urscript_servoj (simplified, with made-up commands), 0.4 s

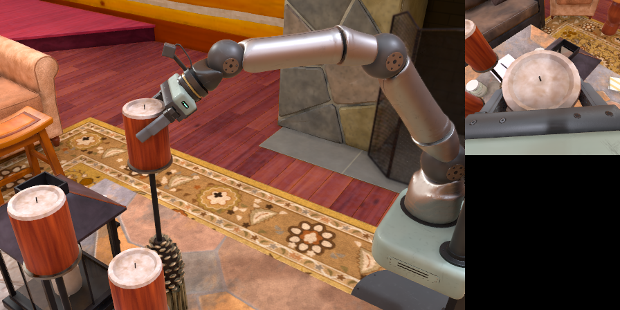R joints -45 31 7 61 -7 33 4, 554 579 1029, 55 61 -57, 75 -66 0, 92. Torso joints 276. Base. Camera -91 1149 1464, 50 -69 -52, -81 -58 0
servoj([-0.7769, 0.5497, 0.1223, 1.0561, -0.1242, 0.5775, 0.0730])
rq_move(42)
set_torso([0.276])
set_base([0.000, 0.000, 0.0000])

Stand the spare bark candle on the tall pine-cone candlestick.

servoj([-0.7777, 0.5381, 0.1212, 1.0744, -0.1249, 0.5695, 0.0757])
rq_move(0)
